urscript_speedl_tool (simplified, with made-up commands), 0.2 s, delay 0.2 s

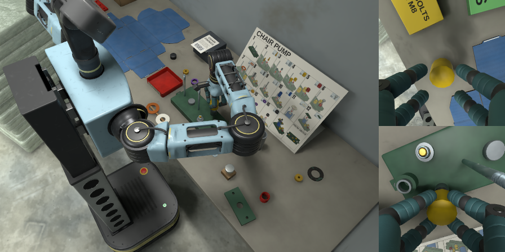R 101 894 707, 0 100 0, -31 0 95, 11, tips 19 -13 131, 19 14 130, -19 14 130, -19 -14 130. L -576 942 1292, 0 100 0, 95 0 31, 32, tips 19 24 131, 19 -24 131, -19 -24 131, -19 24 131. Base. Camera 999, 0 83 55, 100 0 0

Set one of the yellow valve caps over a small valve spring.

right: speedl(in_tool([-0.001, 0.001, 0.011, 0.00, 0.00, 0.00]), a=5)
right: rq_move(255)
right: set_thumb([0.000, 0.000, 0.000])
right: set_index([0.000, 0.000, 0.000])
right: set_middle([0.000, 0.000, 0.000])
right: set_ring([0.000, 0.000, 0.000])
left: speedl(in_tool([0.000, 0.000, 0.000, 0.00, 0.00, 0.00]), a=5)
left: rq_move(183)
left: set_thumb([0.000, 0.000, 0.000])
left: set_index([0.000, 0.000, 0.000])
left: set_middle([0.000, 0.000, 0.000])
left: set_ring([0.000, 0.000, 0.000])
set_base([0.000, 0.000, 0.00])
